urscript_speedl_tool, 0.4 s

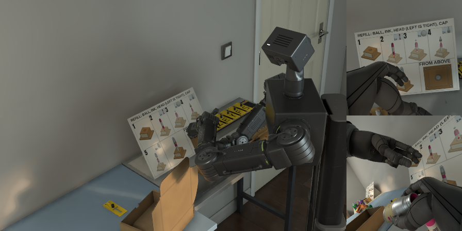R 64 1133 1655, -50 19 -84, -86 -22 46, 33, tips 13 16 104, 17 62 105, 3 62 105, -10 56 102, -23 57 92. L 50 1061 1718, 25 85 47, 88 0 -47, 43, tips 12 -12 105, 20 -67 105, 5 -67 105, -8 -34 55, -18 -33 50. Base. Camera 1245, -3 49 87, 100 6 0

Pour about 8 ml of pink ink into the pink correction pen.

speedl(in_tool([0.000, -0.002, 0.000, 0.00, 0.01, -0.01]), a=5) # right
rq_move(198) # right
set_thumb([0.000, 0.000, 0.000]) # right
set_index([0.000, 0.000, 0.000]) # right
set_middle([0.000, 0.000, 0.000]) # right
set_ring([0.000, 0.000, 0.000]) # right
set_little([0.000, 0.000, 0.000]) # right
speedl(in_tool([0.000, 0.000, 0.000, 0.00, 0.00, 0.00]), a=5) # left
rq_move(118) # left
set_thumb([0.000, 0.000, 0.000]) # left
set_index([0.000, 0.000, 0.000]) # left
set_middle([0.000, 0.000, 0.000]) # left
set_ring([0.000, 0.000, 0.000]) # left
set_little([0.000, 0.000, 0.000]) # left
set_base([0.000, 0.000, 0.000])
